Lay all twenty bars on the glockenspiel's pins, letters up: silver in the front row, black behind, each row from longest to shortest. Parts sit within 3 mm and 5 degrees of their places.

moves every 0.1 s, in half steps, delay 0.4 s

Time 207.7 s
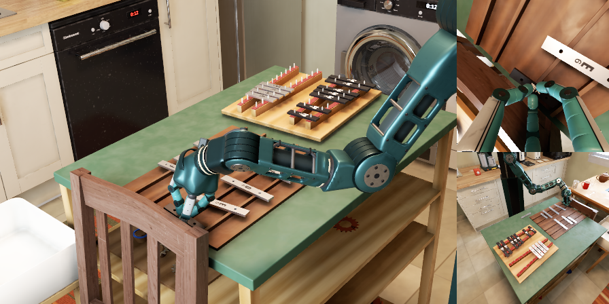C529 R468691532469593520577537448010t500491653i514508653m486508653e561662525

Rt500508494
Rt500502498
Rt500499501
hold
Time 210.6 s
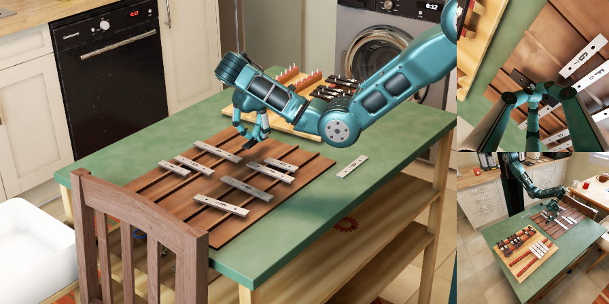C529 R510684607508598518448519417010t500508643i513507653m486508653e553653558

hold
hold
R501508499504502501500
R503516497507506504500
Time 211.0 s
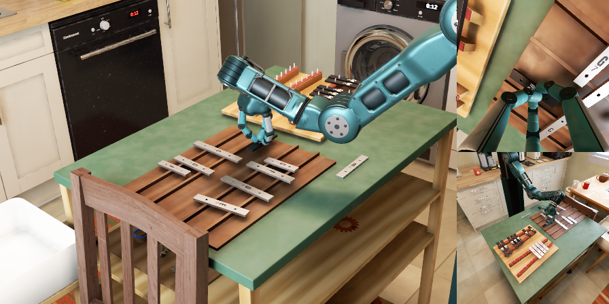C529 R512689611509598516443519420010t500508643i513507653m486508653e554653560

R503516497
R501512499
R500510500
R500506500
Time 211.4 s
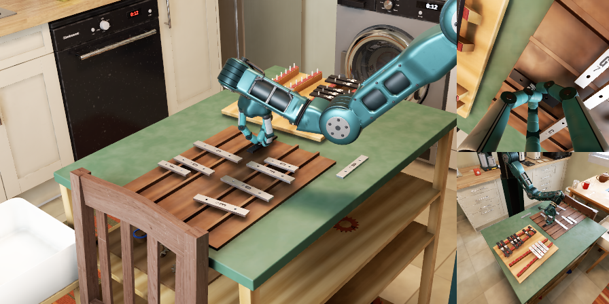C529 R512691611509598518442520421010t500508643i513507653m486508653e555654560

hold
hold
Rt500497502i477487484m525486483
Rt500486507i488493492m513492491
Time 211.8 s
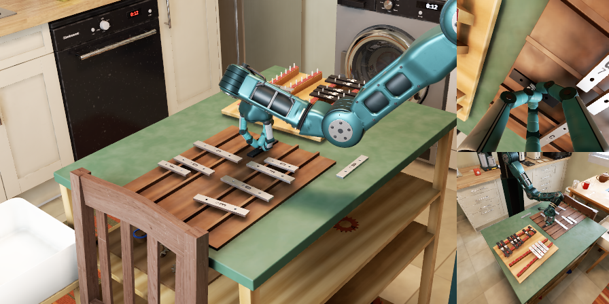C529 R513693611508598519441520422010t500508643i513507653m486508653e556655559

Rt500475508i502501498m499500497
Rt500474508i507504500m494503499
R500500500t500481504i508505500m493504500
Ri507504501
Rt500494501i503502501m498501501
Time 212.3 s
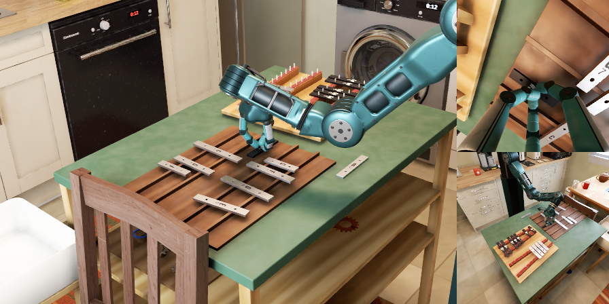C529 R513693611508598519441520422005t500501647i513508652m486508653e556655559

Rt500498499
R500494500500496500500
R501484501499488499500i499500500
R504478501500472497500
